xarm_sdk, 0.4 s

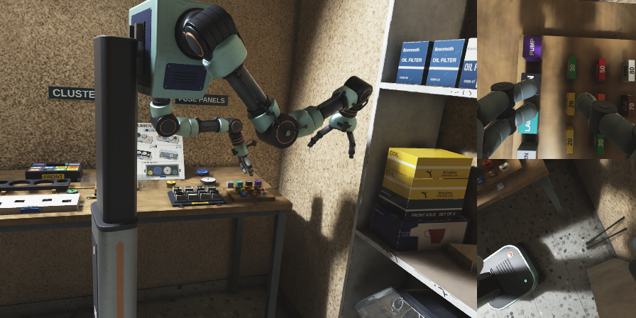R 609 -131 319, 9 42 -90, 85 -50 -15, 126, tips 0 -75 146, 12 74 147, -12 74 147. L 550 323 108, 40 -8 -91, -18 -98 0, 34, tips 0 26 146, 12 -25 146, -12 -25 146. Base. Camera -286 -1057 561, 48 85 -24, 88 -47 7
right.set_servo_cartesian([609.0, -131.0, 319.2, -170.7, -24.1, 55.9])
right.set_gripper_position(850)
right.move_thumb(0.0, -74.9, 145.6)
right.move_index(11.5, 73.6, 146.7)
right.move_middle(-11.5, 73.6, 146.7)
left.set_servo_cartesian([549.8, 323.3, 107.9, 179.7, -24.1, -10.1])
left.set_gripper_position(230)
left.move_thumb(0.0, 26.3, 145.5)
left.move_index(11.5, -24.9, 146.5)
left.move_middle(-11.5, -24.9, 146.5)
base.move(0.0, 0.0, 0.0)

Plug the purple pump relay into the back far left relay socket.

right.set_servo_cartesian([608.1, -131.0, 319.4, -170.7, -24.1, 55.9])
left.set_servo_cartesian([613.4, 343.4, 78.2, 179.8, -20.2, -9.9])
left.set_gripper_position(233)
left.move_thumb(0.0, 26.6, 145.6)
left.move_index(11.5, -25.3, 146.6)
left.move_middle(-11.5, -25.3, 146.6)
